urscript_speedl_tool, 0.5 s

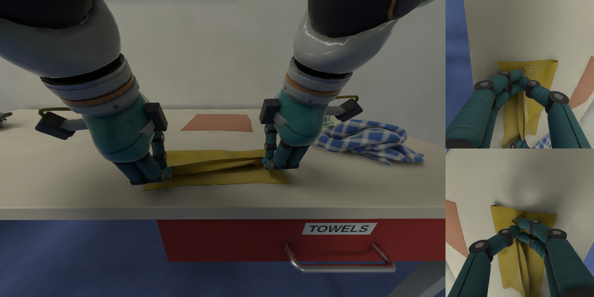R 96 143 255, -2 88 48, 9 48 -87, 0, tips 0 -8 146, 12 5 147, -12 4 146. L -109 145 220, 0 87 49, -9 -49 87, 0, tips 0 7 146, 12 -4 148, -12 -2 147. Base. Head 0 26. Camera 974, 0 44 90, 100 0 0

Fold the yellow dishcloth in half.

speedl(in_tool([0.000, 0.017, -0.008, 0.01, -0.05, 0.05]), a=5) # right
rq_move(255) # right
set_thumb([0.000, 0.000, 0.000]) # right
set_index([0.000, 0.000, 0.000]) # right
set_middle([0.000, 0.000, 0.000]) # right
speedl(in_tool([0.000, -0.016, -0.008, -0.01, 0.06, 0.06]), a=5) # left
rq_move(255) # left
set_thumb([0.000, 0.000, 0.000]) # left
set_index([0.000, 0.000, 0.000]) # left
set_middle([0.000, 0.000, 0.000]) # left
set_base([0.000, 0.000, 0.000])
set_head([0.00, 0.00])
